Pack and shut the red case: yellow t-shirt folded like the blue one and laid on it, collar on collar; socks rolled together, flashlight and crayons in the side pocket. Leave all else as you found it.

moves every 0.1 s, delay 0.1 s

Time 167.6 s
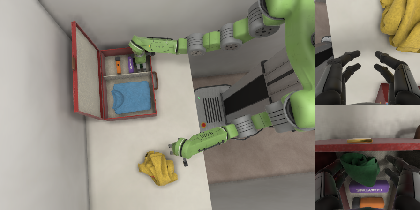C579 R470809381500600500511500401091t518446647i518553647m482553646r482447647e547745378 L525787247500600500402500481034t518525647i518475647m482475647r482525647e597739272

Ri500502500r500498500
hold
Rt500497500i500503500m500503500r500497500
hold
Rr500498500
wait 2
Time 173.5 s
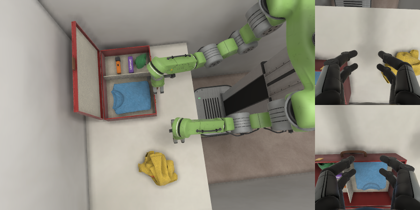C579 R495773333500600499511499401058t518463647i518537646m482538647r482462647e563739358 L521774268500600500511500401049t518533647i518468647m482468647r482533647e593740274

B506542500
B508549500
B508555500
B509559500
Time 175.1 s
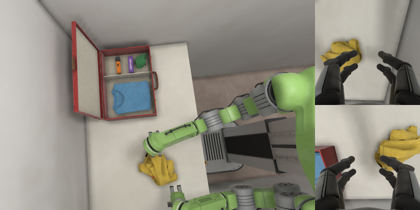C579 R492773251500600500511500401058t518463647i518537646m482538647r482462647e560739278 L518774186500600501511501401049t518533647i518468647m482468647r482533647e590740193

hold
hold
hold
hold
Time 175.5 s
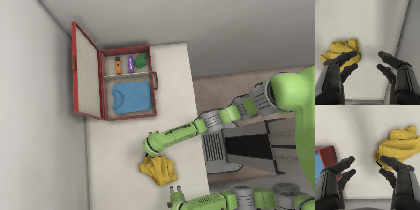C579 R492773252500600500511500401058t518463647i518537646m482538647r482462647e560739277 L518774186500600500511500401049t518533647i518468647m482468647r482533647e590740193

hold
hold
hold
hold
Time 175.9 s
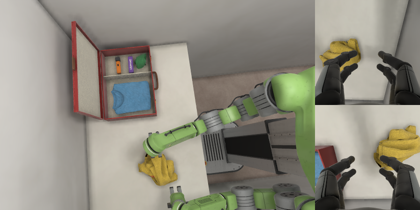C579 R492773251500600500511500401058t518463647i518537646m482538647r482462647e559739277 L518774185500600500511500401049t518533647i518468647m482468647r482533647e590740193

R501508498495500500500t500501500i500499500m500499500r500501500
R502516494490500499500t500505500i500493500m500493499r500507499e500512506
R502519492488500498500t500502500i500498501m500498500r500502500e503512508
R501519492487500499500t500504499i500495499m500495499r500505499
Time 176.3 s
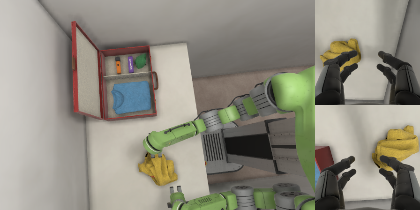C579 R492776250501600493511493401056t518464647i518536646m482536647r482463647e560742278 L518774186500600500511500401049t518533647i518468647m482468647r482533647e590740193

R501519492487500499500t500510498i500488498m500487498r500513498
R502519493487500499500t500502500i500497500m500497500r500503500
R502519493487500499500t500507500i500490499m500490499r500510499
R502520493487500499500t500498501i500502501m500502501r500498501
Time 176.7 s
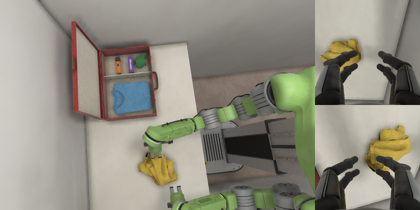C579 R492784246503597475511475404039t518472645i518527645m482527645r482473645e561749281 L518774186500600500511500401049t518533647i518468647m482468647r482533647e590740193

R501519492487501499500i500503501m500503501r500498501
R501519492488501499500t500498501i500505501m500504501
R502517493491500499500
R502514495495500500500
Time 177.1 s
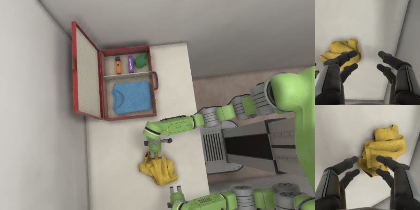C579 R492792242505591458509458410042t518470646i518529647m482529647r482471647e563755284 L518774186500600500511500401049t518533647i518468647m482468647r482533647e590740193

R501512495496500500500
R502512495497500500500
R501508497
Re500506499
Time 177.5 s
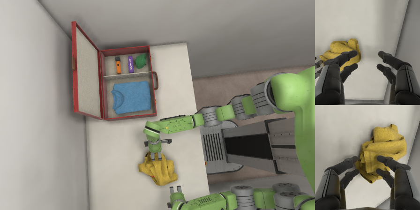C579 R493797239506588453509452413043t518471647i518530647m482529647r482470647e564757285 L518774186500600500511500401049t518533647i518468647m482468647r482533647e590740193

hold
R501501501
R501503500499500500500i500499500r500501500
R501508497498500500500
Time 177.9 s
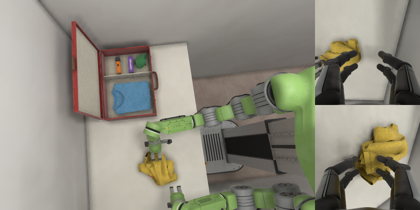C579 R493798239505588452509452413043t518471647i518530647m482529647r482470647e564758285 L518774186500600500511500401049t518533647i518468647m482468647r482533647e590740193

R502508496498500500500
hold
hold
hold
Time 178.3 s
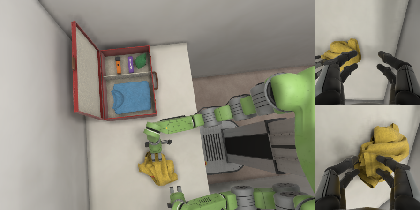C579 R493800238505587451509450414042t518471647i518529647m482529647r482471647e564760285 L518774186500600500511500401049t518533647i518468647m482468647r482533647e590740193

R501500499501500500500t500502500i500498500m500498500r500502500
R501501498502500500500t500504499i500495499m500495499r500505499
R501501497t500511497i500485496m500485496r500516496
R501501496502500500500t500505500i500496500m500496500r500504500
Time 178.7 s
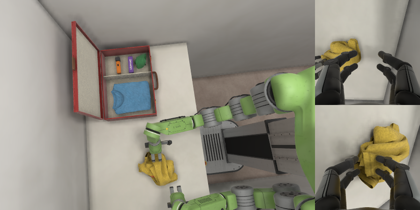C579 R493800237506588452509452413036t518473646i518526646m482526646r482474646e564759284 L518774186500600500511500401049t518533647i518468647m482468647r482533647e590740193

R501501496t500502500i500498500m500498500r500502500
R501501497502500501500t500508499i500490498m500490498r500510498
R502502497t500518493i500476490m500476490r500524490
R502502497502500500500t500522491i500470487m500470487r500530486
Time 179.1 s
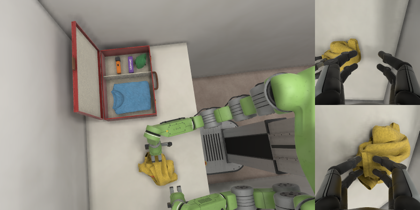C579 R493800236505589454509454412018t518482645i518516644m482516644r482484645e564759283 L518774186500600500511500401049t518533647i518468647m482468647r482533647e590740193

R501502497502500500500t500517492i500477489m500477489r500524488
R501501497t500512495i500484493m500481492r500519491
R501500497502500501500t500513495i500483492m500480491r500520490
R501500497503500501500t500514494i500482491m500479490r500521489
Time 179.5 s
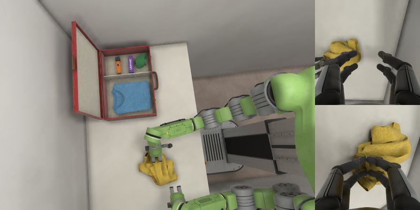C579 R493801234505590456509456411000t518491643i518505641m482508642r482492642e563759283 L518774186500600500511500401049t518533647i518468647m482468647r482533647e590740193

R501499497503500500500t500515493m500479489r500522488
R502500497503500500500i500481490m500478489r500523488
R501500497503500500500t500515493i500480490
R501500498503500500500t500516492m500478488
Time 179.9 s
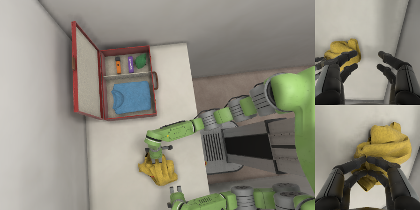C579 R494800233504592461510460409000t518491644i518505642m482507643r482492643e563758281 L518774186500600500511500401049t518533647i518468647m482468647r482533647e590740193

R501500499i500480489m500477487r500524487
Rt500517492i500479489
R501500500i500479488
Rm500476487r500525486
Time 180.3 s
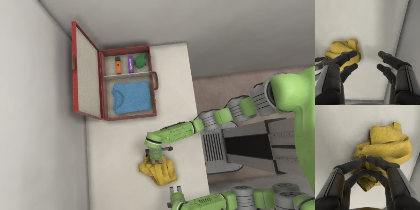C579 R494800233505593462510462408000t518491644i518505643m482507643r482492643e563758280 L518774186500600500511500401049t518533647i518468647m482468647r482533647e590740193

Rt500517491
Ri500478487
Rt500518490m500475486r500526486
hold
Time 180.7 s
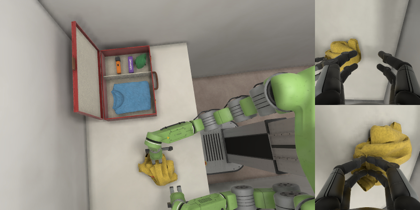C579 R494800233505593463510462408000t518491645i518504642m482508644r482493644e563758280 L518774186500600500511500401049t518533647i518468647m482468647r482533647e590740193

hold
Ri500479488
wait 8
R501494498501500502500
R501486496503501503500
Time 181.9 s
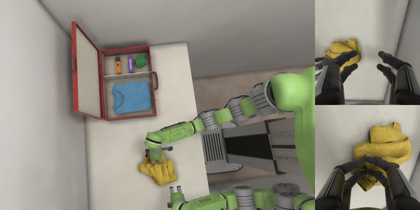C579 R494800233505593462510462408000t518491645i518504642m482508644r482493644e563758280 L518774186500600500511500401049t518533647i518468647m482468647r482533647e590740193

R501482495504501503500
R501483496504500503500
R501483496504500503500
R501482496504501503500
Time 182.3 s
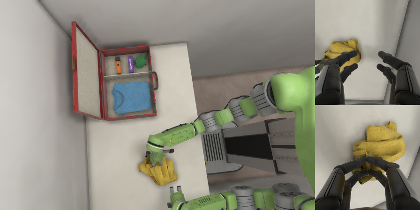C579 R493793231500594467511467406000t518491645i518504642m482508644r482493644e563757278 L518774186500600500511500401049t518533647i518468647m482468647r482533647e590740193

R500480497503501504500
R499479497502501506500
R498478498502501508500
R498476498503501508500
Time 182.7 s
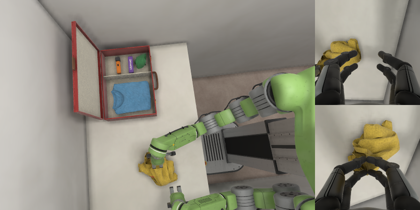C579 R493785230494596471511472405000t518491645i518504642m482508644r482493644e563755276 L518774186500600500511500401049t518533647i518468647m482468647r482533647e590740193

R498477498503501508500
R497477498502501508500
R497477498502501507500
R497477498502501507500
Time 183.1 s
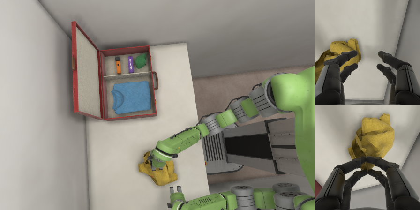C579 R491775229482595475513477404000t518491645i518504642m482508644r482493644e563753275 L518774186500600500511500401049t518533647i518468647m482468647r482533647e590740193

R498477499503501508500r500526485
R498479499502501508500
R499487499501501505500
R500496500
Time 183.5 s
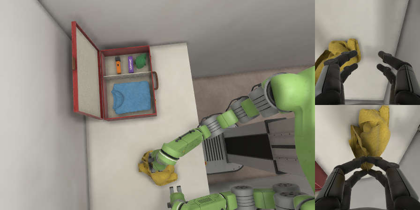C579 R489765228471593478514481403000t518491645i518504642m482508644r482493644e564751272 L518774186500600500511500401049t518533647i518468647m482468647r482533647e590740193

hold
hold
hold
hold
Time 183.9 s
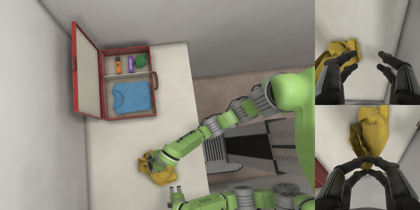C579 R489764228470593479513482403000t518491645i518504642m482508644r482493644e563751272 L518774186500600500511500401049t518533647i518468647m482468647r482533647e590740193

hold
hold
hold
hold
